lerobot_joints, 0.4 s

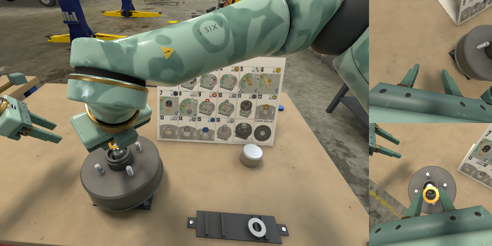R joints 125 9 -98 111 -123 83 54, 455 73 1030, 44 24 -86, 48 -88 1, 40. L joints 97 58 -83 89 -99 78 -56, 593 274 955, 25 -44 -86, -88 -47 -1, 56. Torso joints 257. Base. Head -12 42. Camera 182 -17 1298, 73 -15 -67, -21 -98 0
{"right_j1.pos": 124.7, "right_j2.pos": 9.0, "right_j3.pos": -97.6, "right_j4.pos": 111.1, "right_j5.pos": -123.5, "right_j6.pos": 83.3, "right_j7.pos": 53.8, "right_grip.pos": 36, "left_j1.pos": 96.5, "left_j2.pos": 57.8, "left_j3.pos": -83.4, "left_j4.pos": 89.3, "left_j5.pos": -98.9, "left_j6.pos": 78.3, "left_j7.pos": -55.9, "left_grip.pos": 51, "t1.pos": 257.2, "forward.pos": 0.0, "left.pos": 0.0, "turn_left.pos": 0.0, "pan.pos": -11.9, "tilt.pos": 42.1}

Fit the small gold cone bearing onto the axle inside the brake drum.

{"right_j1.pos": 123.5, "right_j2.pos": 7.3, "right_j3.pos": -98.3, "right_j4.pos": 107.5, "right_j5.pos": -124.2, "right_j6.pos": 82.0, "right_j7.pos": 52.7, "right_grip.pos": 33, "left_j1.pos": 96.5, "left_j2.pos": 57.8, "left_j3.pos": -83.4, "left_j4.pos": 89.4, "left_j5.pos": -98.9, "left_j6.pos": 78.3, "left_j7.pos": -55.9, "left_grip.pos": 51, "t1.pos": 257.2, "forward.pos": 0.0, "left.pos": 0.0, "turn_left.pos": 0.0, "pan.pos": -11.8, "tilt.pos": 42.1}
